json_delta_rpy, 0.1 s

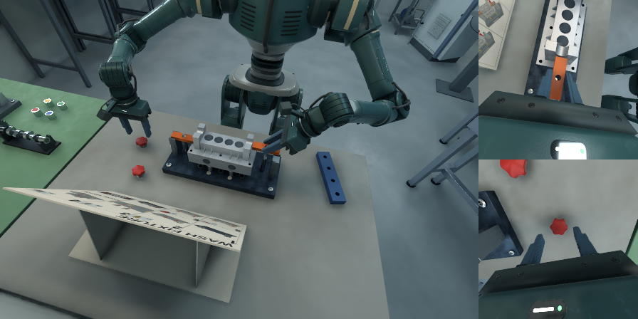R 410 -354 69, 1 1 -100, 8 -100 0, 57. L 419 78 146, 0 -62 -78, -100 0 0, 23. Base. Camera 863 77 618, -62 -11 -78, -24 97 6

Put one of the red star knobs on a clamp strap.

{"right": {"position": {"x": 0.6, "y": -0.5, "z": -0.2}}, "left": {"grip": 0.00}}
